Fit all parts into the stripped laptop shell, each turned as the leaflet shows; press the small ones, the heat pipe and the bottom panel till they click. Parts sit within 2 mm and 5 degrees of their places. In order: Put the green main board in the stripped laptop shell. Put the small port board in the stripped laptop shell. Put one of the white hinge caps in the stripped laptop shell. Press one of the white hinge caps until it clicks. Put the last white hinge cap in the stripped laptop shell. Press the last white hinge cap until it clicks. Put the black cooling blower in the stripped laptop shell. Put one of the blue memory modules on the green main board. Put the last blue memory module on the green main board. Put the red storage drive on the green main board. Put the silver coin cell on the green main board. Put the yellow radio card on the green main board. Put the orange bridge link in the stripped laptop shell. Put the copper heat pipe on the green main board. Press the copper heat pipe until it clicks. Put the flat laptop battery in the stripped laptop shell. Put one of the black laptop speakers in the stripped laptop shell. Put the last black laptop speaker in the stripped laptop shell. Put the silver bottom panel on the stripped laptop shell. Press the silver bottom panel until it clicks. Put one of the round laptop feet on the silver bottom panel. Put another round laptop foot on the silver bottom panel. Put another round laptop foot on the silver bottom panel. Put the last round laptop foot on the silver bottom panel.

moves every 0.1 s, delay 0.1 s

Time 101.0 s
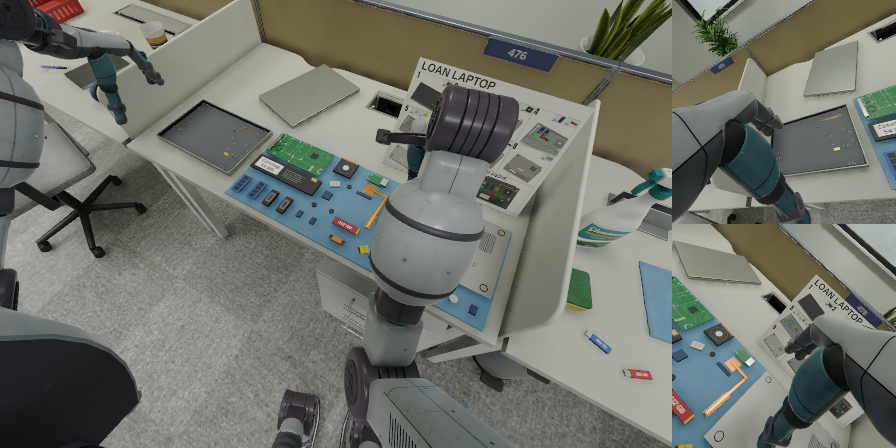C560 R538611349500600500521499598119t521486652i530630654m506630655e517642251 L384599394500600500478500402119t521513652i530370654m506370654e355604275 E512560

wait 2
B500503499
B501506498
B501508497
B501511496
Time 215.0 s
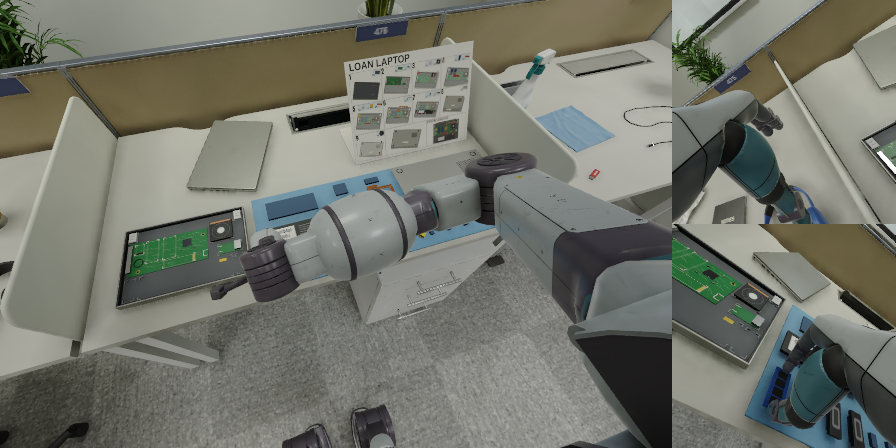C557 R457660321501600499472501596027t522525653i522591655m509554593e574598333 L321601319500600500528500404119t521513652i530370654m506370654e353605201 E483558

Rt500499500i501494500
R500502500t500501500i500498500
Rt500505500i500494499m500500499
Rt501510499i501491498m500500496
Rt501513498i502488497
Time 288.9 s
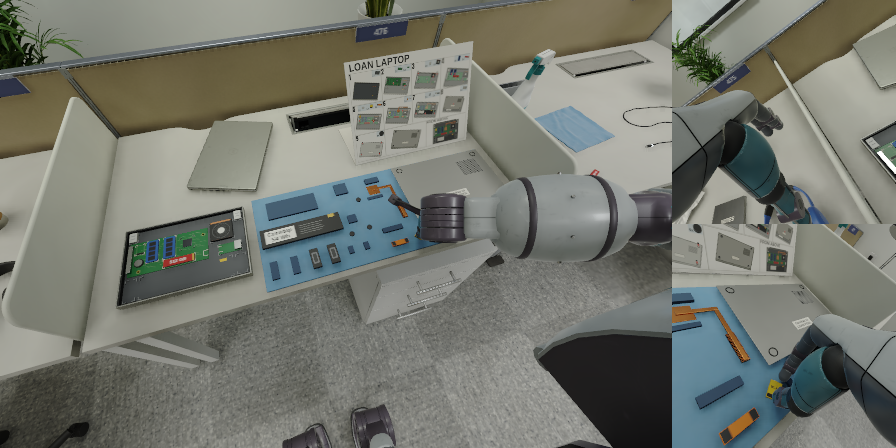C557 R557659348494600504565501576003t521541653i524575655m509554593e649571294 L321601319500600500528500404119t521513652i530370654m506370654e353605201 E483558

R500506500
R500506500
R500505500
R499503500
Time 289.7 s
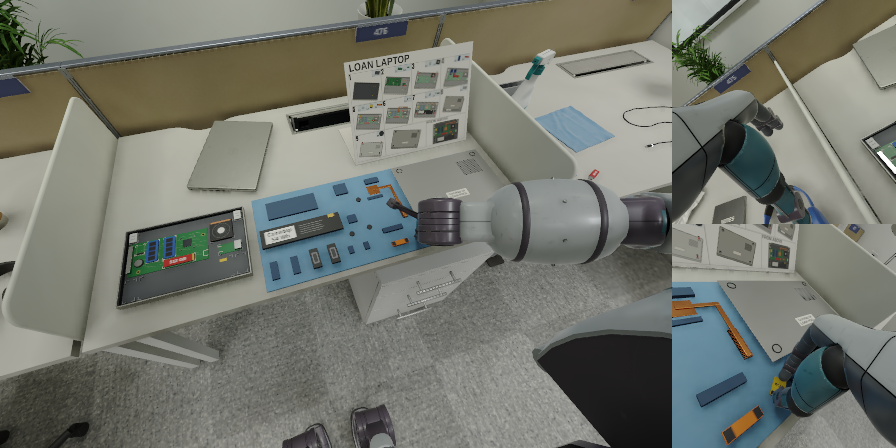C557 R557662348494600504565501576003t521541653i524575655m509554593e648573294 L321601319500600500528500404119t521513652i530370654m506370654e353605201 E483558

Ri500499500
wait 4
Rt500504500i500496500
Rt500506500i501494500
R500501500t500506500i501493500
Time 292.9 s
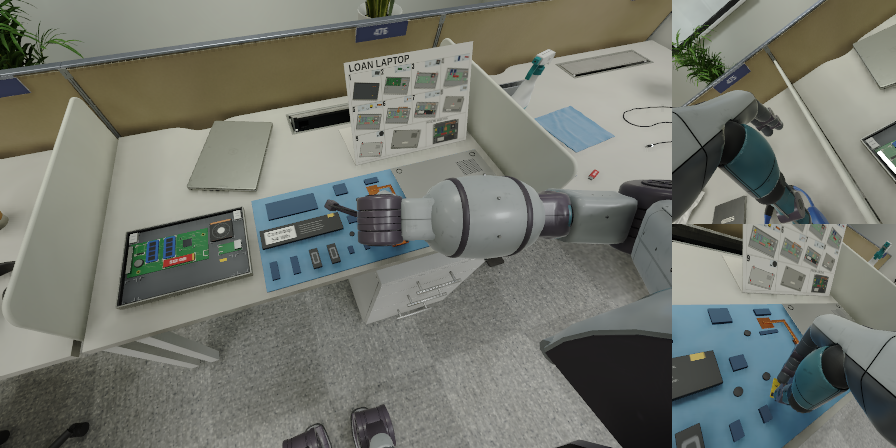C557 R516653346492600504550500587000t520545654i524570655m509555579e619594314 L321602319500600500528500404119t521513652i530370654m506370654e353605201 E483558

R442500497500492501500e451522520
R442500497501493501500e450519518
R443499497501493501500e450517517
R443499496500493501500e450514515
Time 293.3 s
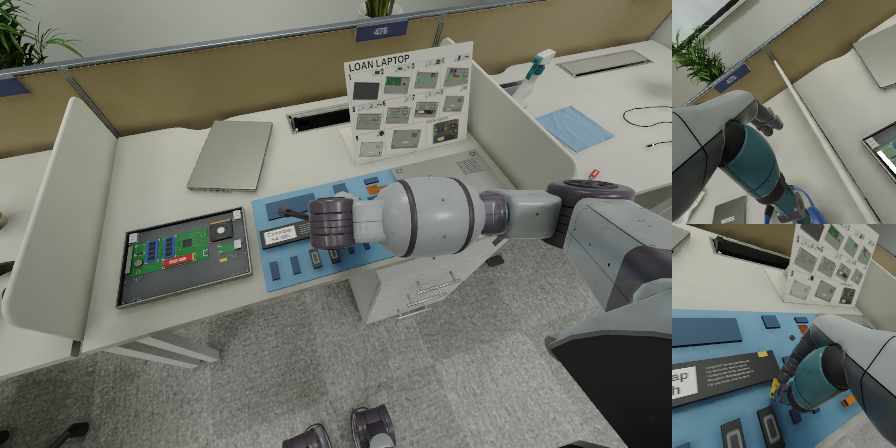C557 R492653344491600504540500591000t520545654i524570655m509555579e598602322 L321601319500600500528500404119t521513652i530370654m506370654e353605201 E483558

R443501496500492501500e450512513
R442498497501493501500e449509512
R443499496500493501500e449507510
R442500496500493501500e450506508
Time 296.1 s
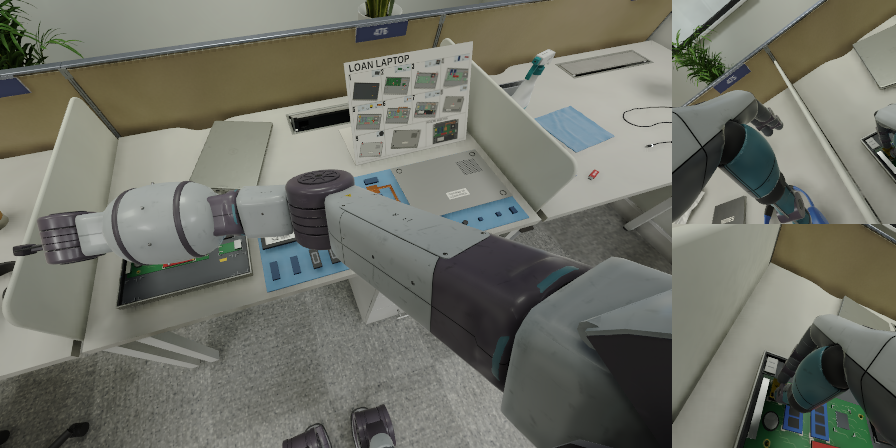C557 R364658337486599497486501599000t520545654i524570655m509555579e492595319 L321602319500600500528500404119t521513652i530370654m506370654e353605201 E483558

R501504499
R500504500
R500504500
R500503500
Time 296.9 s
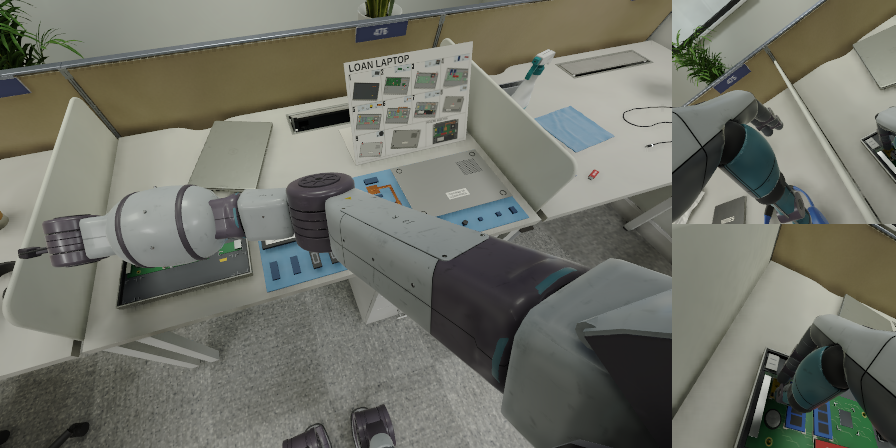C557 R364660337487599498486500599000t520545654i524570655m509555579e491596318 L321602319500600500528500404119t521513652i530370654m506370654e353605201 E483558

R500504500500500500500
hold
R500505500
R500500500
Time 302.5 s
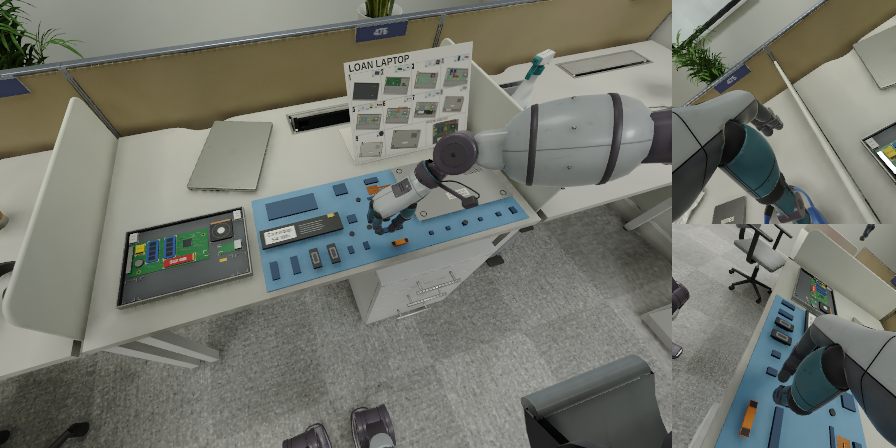C557 R534650344499600500402499479000t521543653i524573655m509554592e647545306 L321601319500600500528500404119t521513652i530370654m506370654e353605201 E483558

R522515501500493499500e502500497
R510511502
R503505501
hold
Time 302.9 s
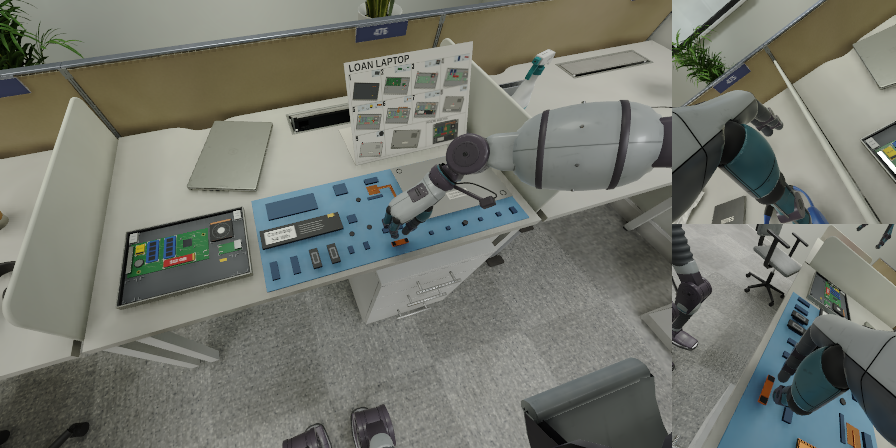C557 R540655344499600500404500473000t521543653i524573655m509554592e648545305 L321602319500600500528500404119t521513652i530370654m506370654e353605201 E483558

hold
Rt500499500
R501501498t500496500i499504500
R501502496t500492500i499508500
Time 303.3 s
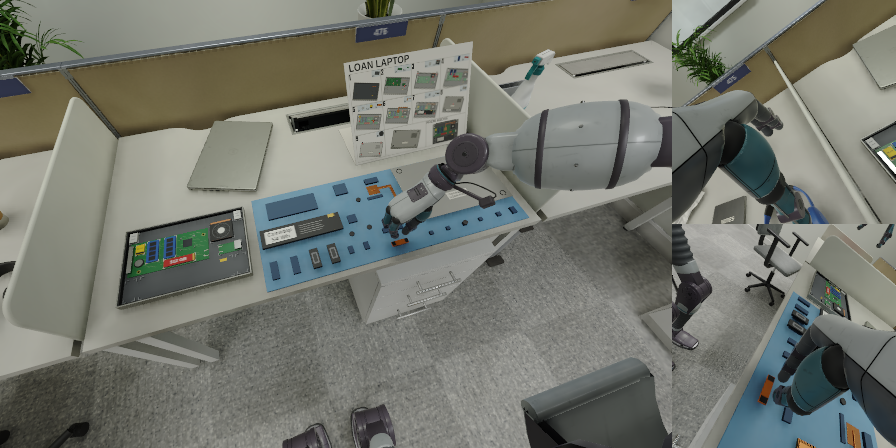C557 R540655344500600500404500473002t521542653i524574655m509554592e648545305 L321602319500600500528500404119t521513652i530370654m506370654e353605201 E483558

R501503495t500491500i498510500
R501503495500499499500t500493500
R501504496
R501505497
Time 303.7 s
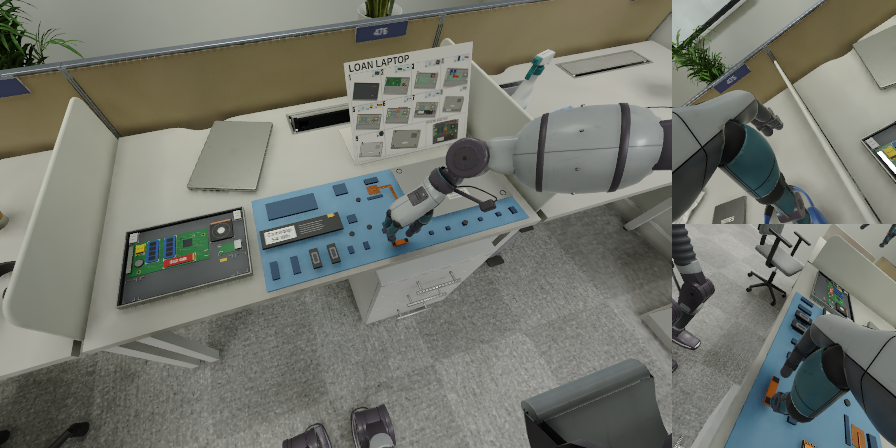C557 R541656342501600501404501472015t521533653i523583655m509554593e648545304 L321602319500600500528500404119t521513652i530370654m506370654e353605201 E483558

R501506498
R500506499i500500499
R500505500
R500505500
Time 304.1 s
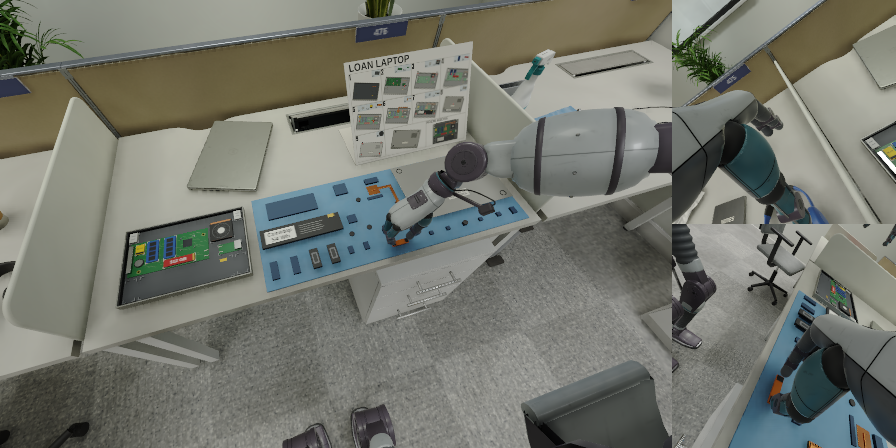C557 R541659342501600500404501472016t521533653i523583655m509554593e648546305 L321602319500600500528500404119t521513652i530370654m506370654e353605201 E483558

R500504500
R500503500
R500502500
R500502500
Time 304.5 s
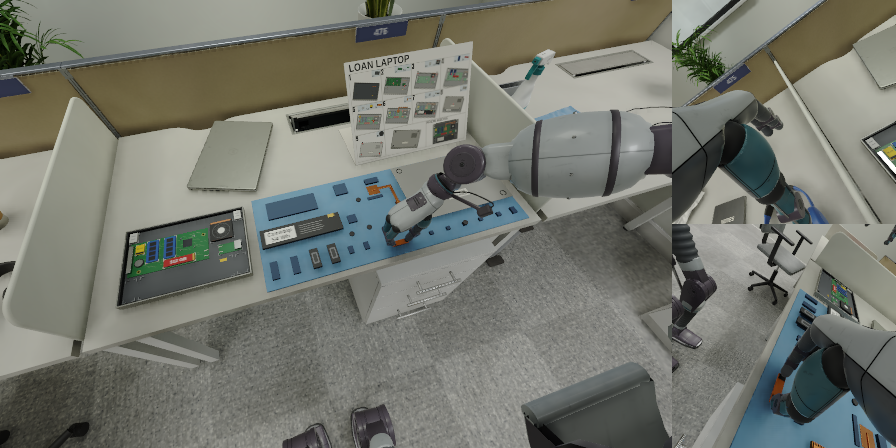C557 R541660342501600500404501472016t521533653i523583654m509554593e648547305 L321602319500600500528500404119t521513652i530370654m506370654e353605201 E483558

R500500500
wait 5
Rt501501500i500501501
Rt500504500i500498501
R500501500t500506500i500496500
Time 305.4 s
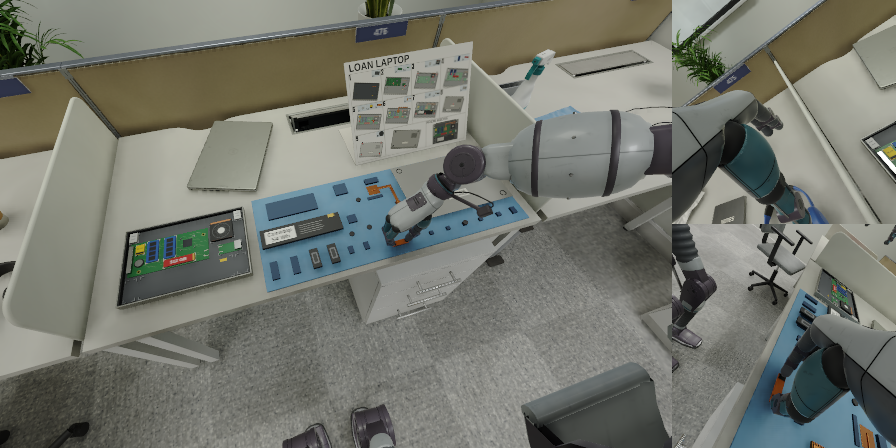C557 R541660342501600500404501472015t521534653i523584655m509554593e648547305 L321602319500600500528500404119t521513652i530370654m506370654e353605201 E483558

Ri501493500
Rt500501500i501493500
Rt500502499i500495499
Rt501506498i501495498m500500499
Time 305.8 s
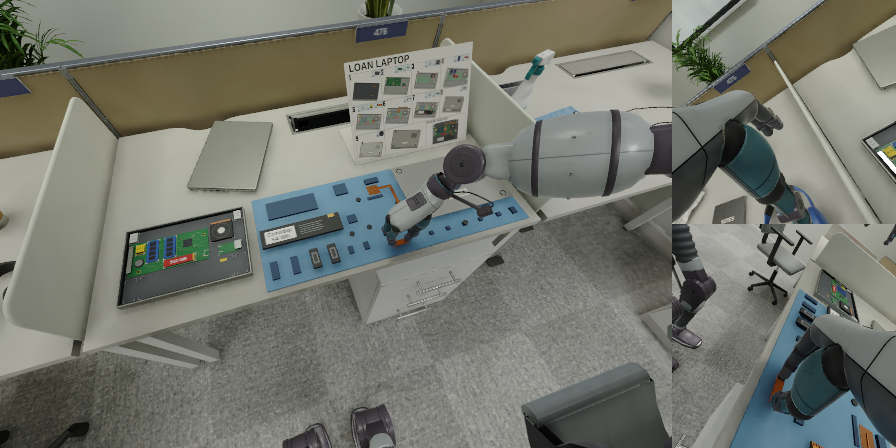C557 R541660342501600500404501472011t521535654i523579656m509554593e648547305 L321602319500600500528500404119t521513652i530370654m506370654e353605201 E483558

R501502501t501511497i501491497m500500496
Rt501514496i502488496
Rt501514497m500500496
Rm500500496
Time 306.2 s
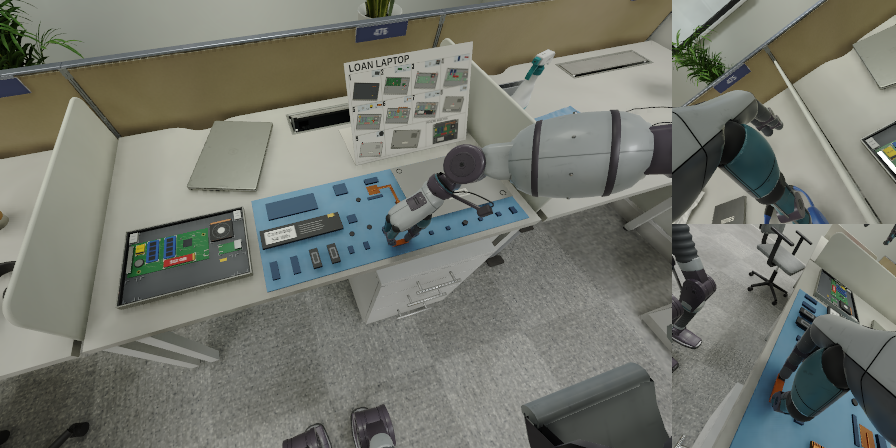C557 R541660342500600500404501472011t521536653i523580655m509554588e648547305 L321602319500600500528500404119t521513652i530370654m506370654e353605201 E483558

Rm500500496
Rm500500496
hold
Rm500500496
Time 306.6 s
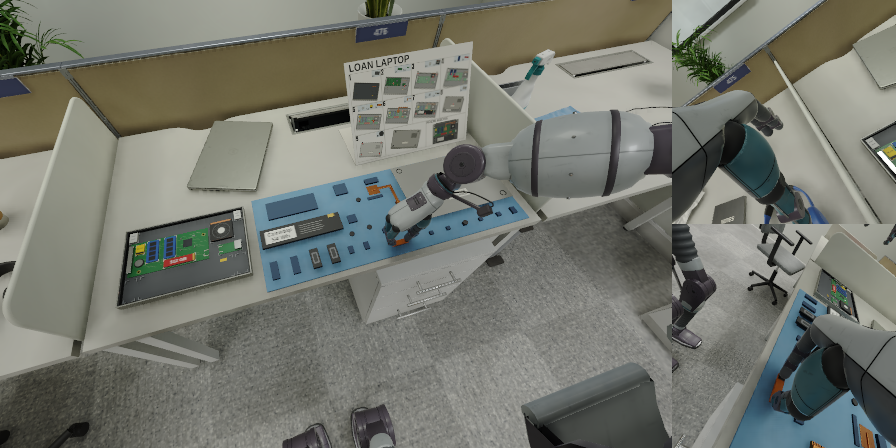C557 R541660342501600500404501472011t521536654i523580655m509554583e648547305 L321602319500600500528500404119t521513652i530370654m506370654e353605201 E483558

hold
Rm500501497
R500500500
R499496500
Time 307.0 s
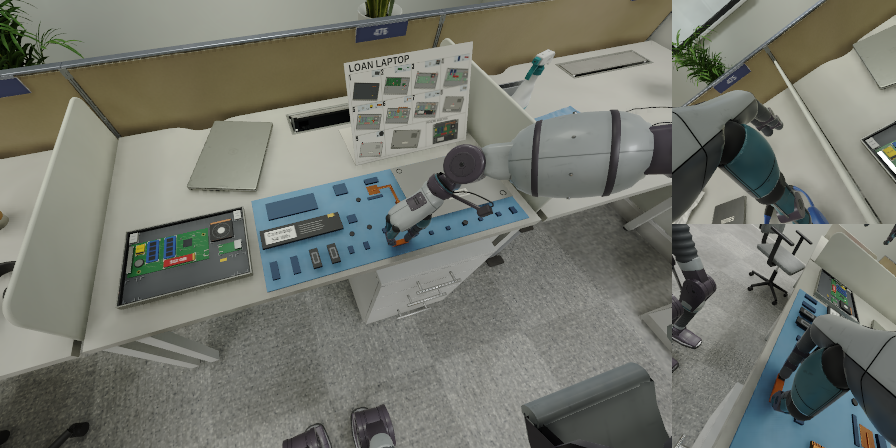C557 R541660342501600500404501472011t521536654i523580655m509555580e648547305 L321602319500600500528500404119t521513652i530370654m506370654e353605201 E483558

R498489500t501512497i501489497m500501499
R488485499t501508498i501492498
R473485498499501500500t501507499i501494499m500500501
R458489498e479500526
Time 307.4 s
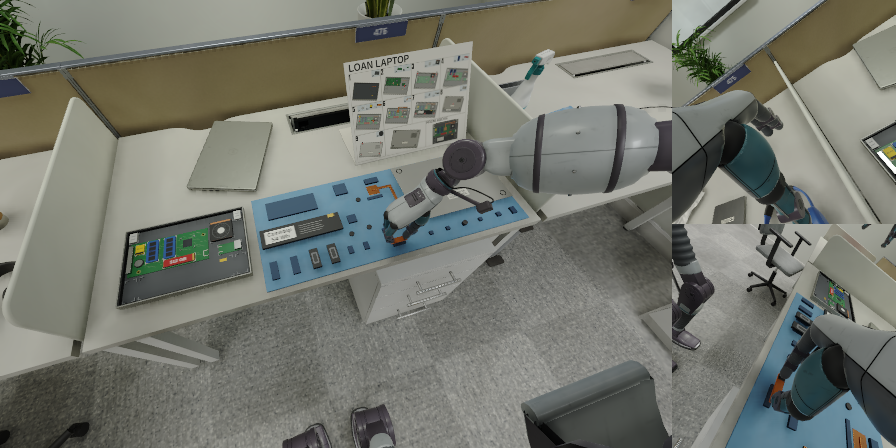C557 R535655342501600500404501473012t521536654i523580655m509556579e646546307 L321601319500600500528500404119t521513652i530370654m506370654e353605201 E483558

R449494499m500499502e471502534
R445497498499500500500e466504537
R444498497e462505537
R444498497t501507498i501492498e459504536
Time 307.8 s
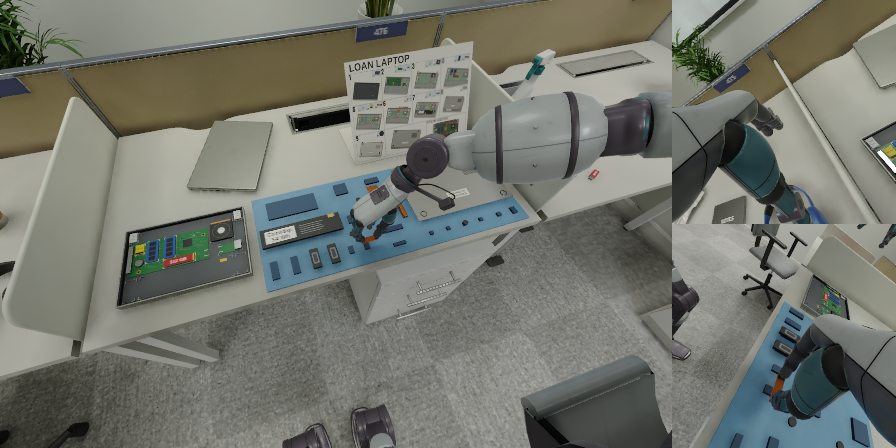C557 R513653340501600498404501473011t521536654i523581655m509555581e633547322 L321602319500600500528500404119t521513652i530370654m506370654e353605201 E483558

R444499497500501500500t501509498i501491498m500501499e457505534
R445500497499501500500t501510497i501489497m500501498e455506532
R444500498t501511497i502488497e454505530
R444501497t501512497i502487497e452505528
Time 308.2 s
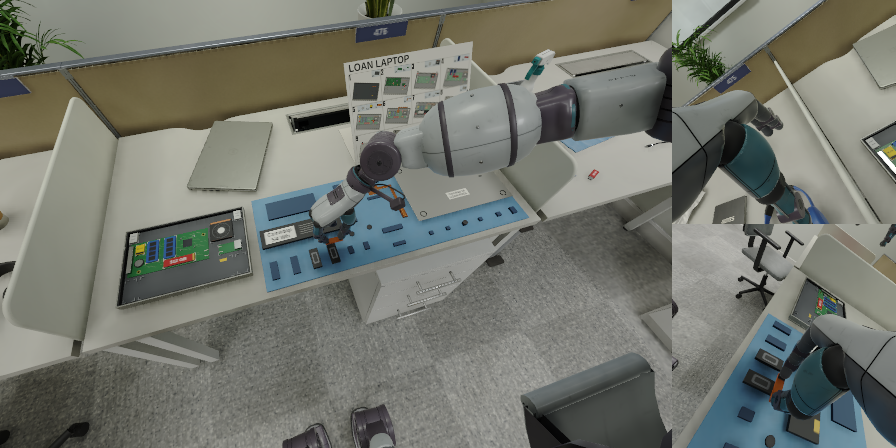C557 R489652340502600497403501474011t521536654i523580655m509556579e613549336 L321602319500600500528500404119t521513652i530370654m506370654e353605201 E483558

R444500497t501513496i502487496e451505525
R445499497500501500500e450505522
R444500497499501500500e450506519
R444500497e449506517
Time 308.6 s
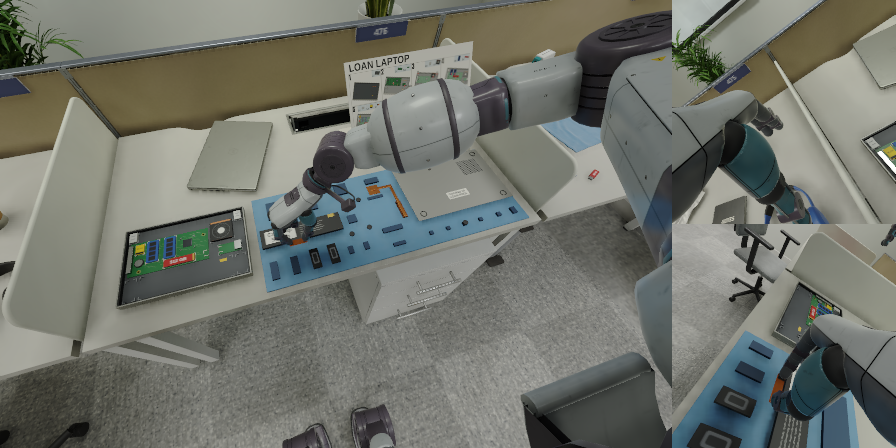C557 R465652338503600496403501475012t521536653i523580655m509556579e591551347 L321602319500600500528500404119t521513652i530370654m506370654e353605201 E483558

R444500498e449505514
R445500498500500501500e449505512
R444500498e448506509
R444502497500501500500e448508506
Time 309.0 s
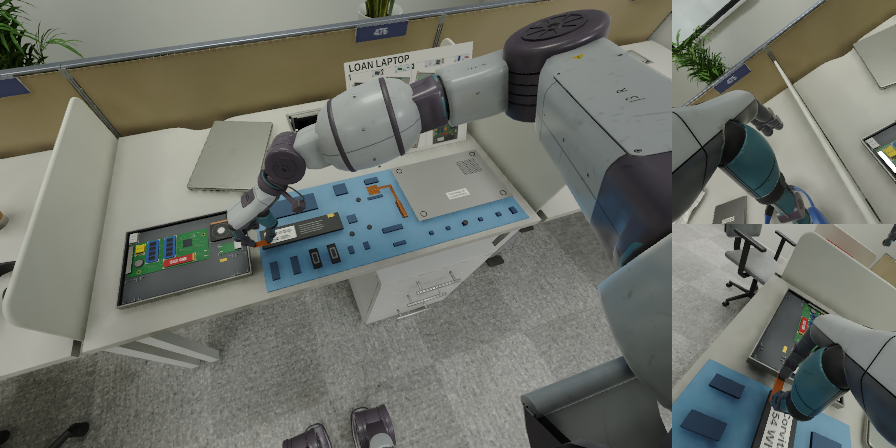C557 R442652337502600495403501475012t521536653i523580655m509556579e569554352 L321602319500600500528500404119t521513652i530370654m506370654e353605201 E483558

R444501498500501500500e448507503
R448504498e452509500
R454507498500501501500e457510498
R466510499e467511497
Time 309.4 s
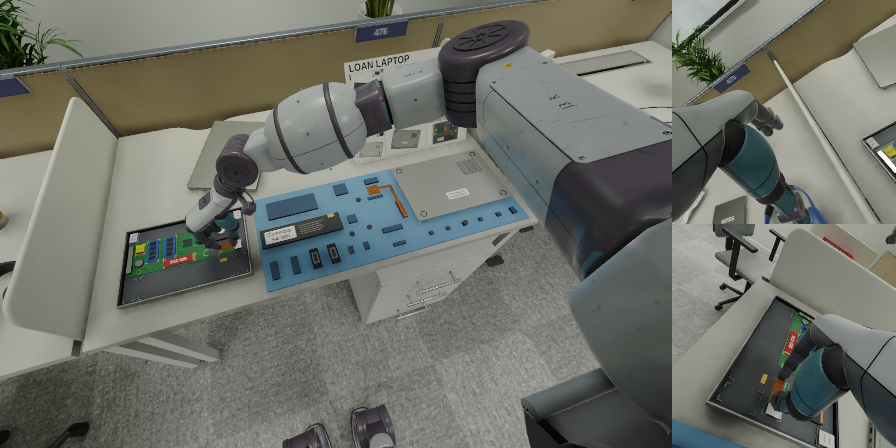C557 R420654336503600494403501476012t521536653i523580655m509556579e548558352 L321602319500600500528500404119t521513652i530370654m506370654e354605201 E483558

R479513500500500501500e479511497
R490511501
R497506501t501512497i502489497m500500499
Rt501508498i501492498
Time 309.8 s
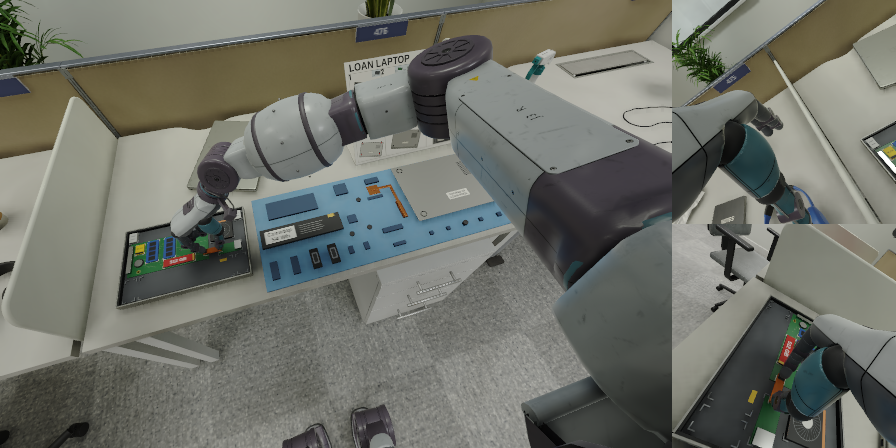C557 R413658336502600494403501475012t521536653i523580655m509556579e541561351 L321601319500600500528500404119t521513652i530370654m506370654e353605201 E483558

Rt501507499i501494499m500500501
Rm500499502
hold
R499501501m500500502
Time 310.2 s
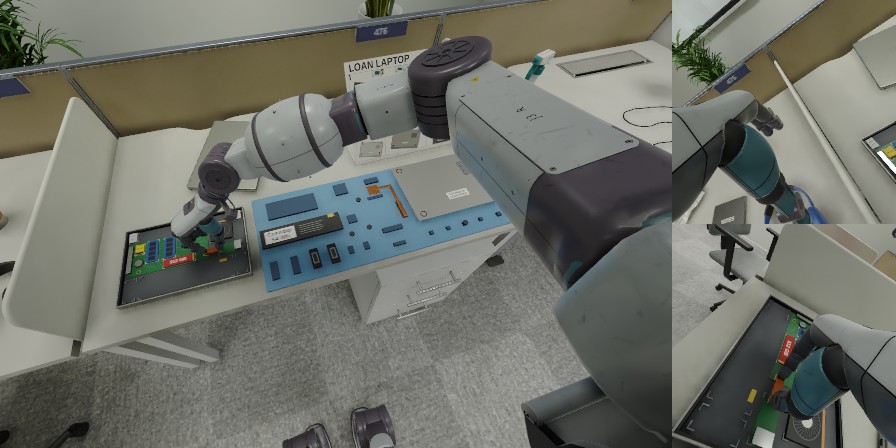C557 R414658336502600494403501476011t522536654i524581655m509555580e542561351 L321601319500600500528500404119t521513652i530370654m506370654e353605201 E483558

R499503502
R500504501
R500503500
R500502500
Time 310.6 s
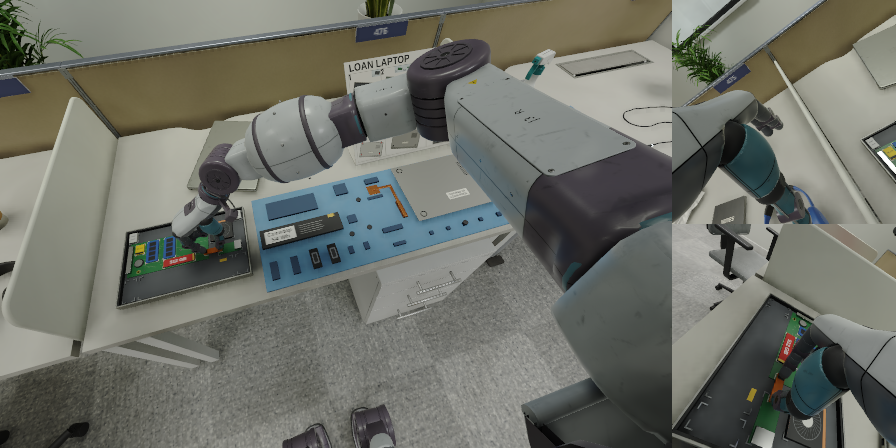C557 R413659336502600494403501476011t522537654i524581655m509556581e541562351 L321601319500600500528500404119t521513652i530370654m506370654e353605201 E483558

hold
R500502500
hold
R500503500t500507498i500493498
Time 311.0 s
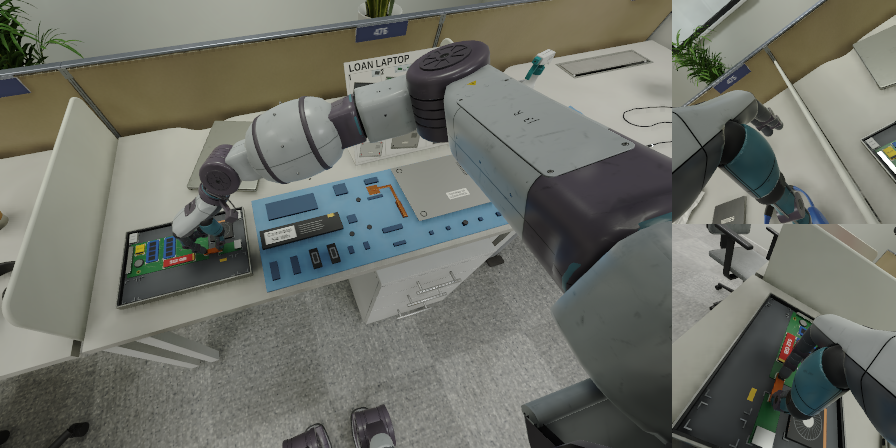C557 R413660336502600494403500476011t522536654i524580655m509556581e541562351 L321601319500600500528500404119t521513652i530370654m506370654e353605201 E483558

Rt500508498i500491498m500500499
R500500500t501510497i501490497m500500498
Rt501511497i502489497
hold
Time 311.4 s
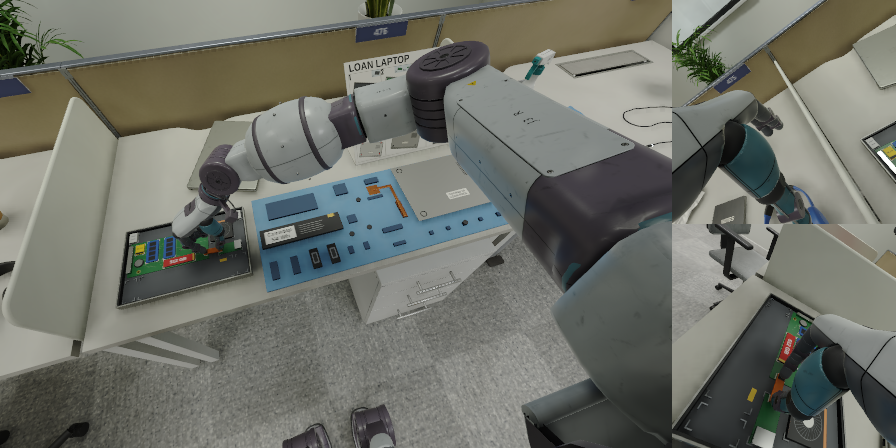C557 R413660336502600494403501476012t521536654i523580655m509556580e541562351 L321602319500600500528500404119t521513652i530370654m506370654e353605201 E483558

Rm500500499
hold
hold
Rt501509498i501491498m500500499
R500503500t500507498i500494498m500500501
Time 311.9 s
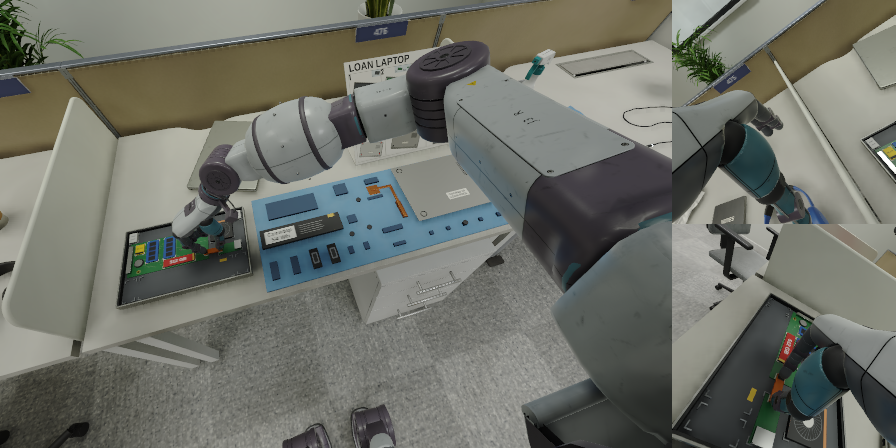C557 R413660336502600494403501476012t521536654i524580655m509556579e541562351 L321601319500600500528500404119t521513652i530370654m506370654e353605201 E483558

R500505500
R501507500i501493498m500500502
R501509500t501509498i501492498
Rt501510498i501491498m500500499
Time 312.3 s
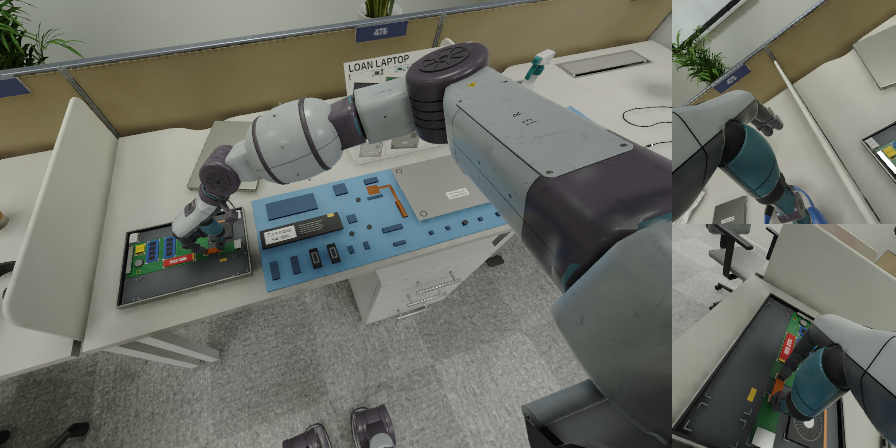C557 R413660337502600494403500476012t521535653i523580655m509556580e541563351 L321601319500600500528500404119t521513652i530370654m506370654e353605201 E483558

R501509500t501512498i501489498
R501510501t501513497i502488497
Rt501514497i502487497
hold
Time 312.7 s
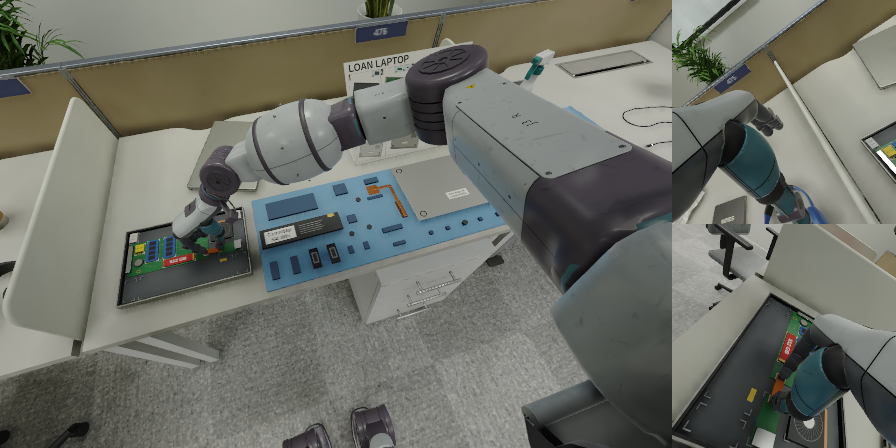C557 R413660337501600494403500476012t521535654i523579655m509556579e541563351 L321601319500600500528500404119t521513652i530370654m506370654e353605201 E483558

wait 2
R500501501i501489497
R501502500t501509498i501493498m500499504
R501502500t500502499i500499499m500500506
R502501500t500499500i499502500m499500512
